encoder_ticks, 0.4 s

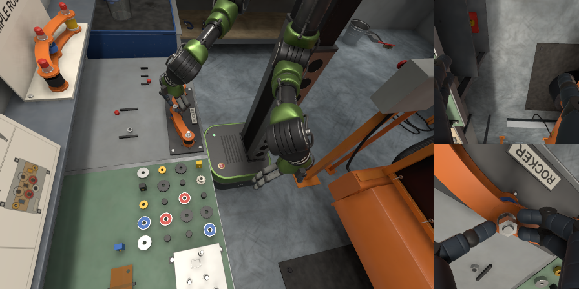R joints -52 26 56 -36 -90 -77, 445 160 70, -5 4 -100, -67 74 6, 23, tips 0 -20 130, 12 20 131, -12 19 130. L joints 64 -8 109 -40 -108 -77, 161 541 130, 3 8 -100, -100 7 -2, 126, tips 0 75 145, 12 -74 147, -12 -74 147. Torso joints 825. Base. Camera 466 720 702, -21 -50 -84, -97 20 12
1453,2347,2681,1642,1029,1170,23,0,-20,130,12,20,131,-12,19,130,2775,1955,3290,1597,814,1174,126,0,75,145,12,-74,147,-12,-74,147,825,0,0,2048

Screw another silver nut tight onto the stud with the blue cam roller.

1475,2232,2851,1743,1363,560,20,0,-19,129,12,18,130,-12,19,130,2775,1956,3289,1597,814,1174,126,0,75,145,12,-74,147,-12,-74,147,825,0,0,2048
